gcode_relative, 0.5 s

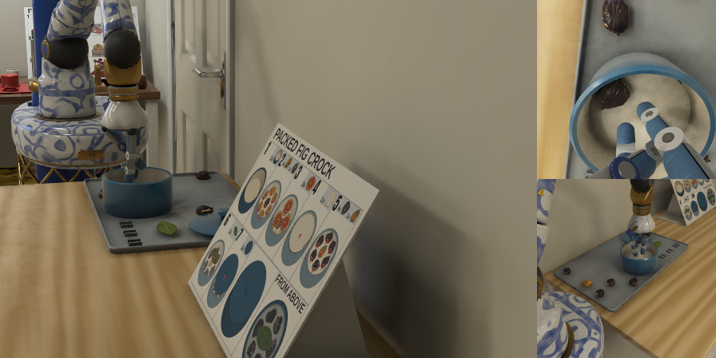R 529 83 886, -1 0 -100, 27 96 0, 30, tips 0 34 130, 12 13 156, -15 8 155. Base. Camera 2337 -142 1341, -93 27 -25, 28 96 1

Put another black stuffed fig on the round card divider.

G91 G1 X14.6 Y18.6 Z18.0 A0.0 B0.0 C0.0 S29.9
